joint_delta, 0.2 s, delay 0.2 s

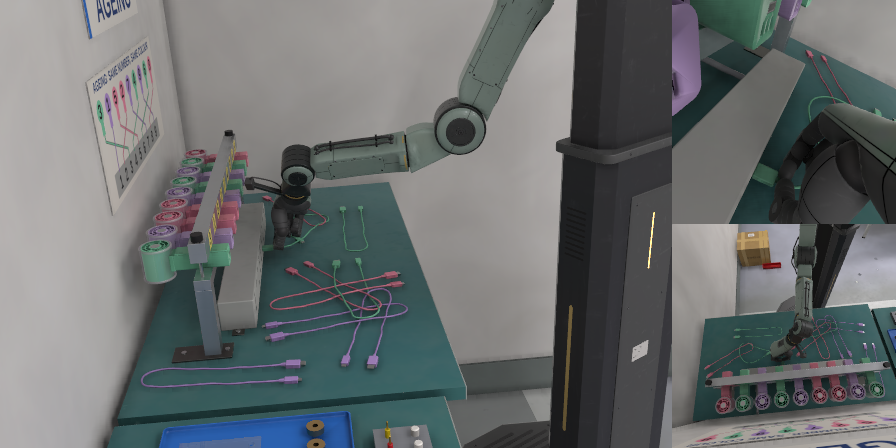R joints -52 18 66 -31 -72 95, 508 405 19, 3 25 -97, 85 -51 -11, 0, tips 22 46 129, 25 63 131, 8 54 76, -13 52 67. Torso joints 779. Base. Camera -916 1090 713, 80 -47 -38, -53 -84 -7

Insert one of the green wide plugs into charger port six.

R483534445469482531500t501506497i501493496m500501500r500500500 B500500500
